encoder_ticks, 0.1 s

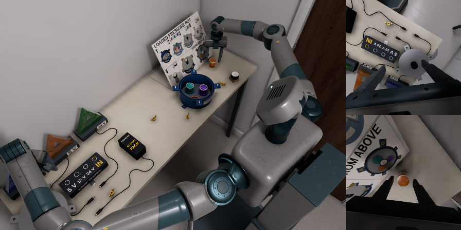R joints 97 40 -119 55 -71 74 54, 747 -455 50, 0 0 -100, -68 -74 0, 68. L joints 117 78 -108 80 -86 99 -132, 521 676 209, 0 0 -100, -72 69 0, 128. Torso joints 700. Base. Camera -99 546 1189, 47 -37 -80, -63 -78 -1
3156,2500,697,2676,1243,2887,2661,68,3382,2933,823,2957,1068,3178,546,128,700,0,0,2048

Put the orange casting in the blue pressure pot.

3137,2498,698,2671,1239,2871,2660,68,3382,2934,823,2958,1068,3178,547,128,700,0,0,2048
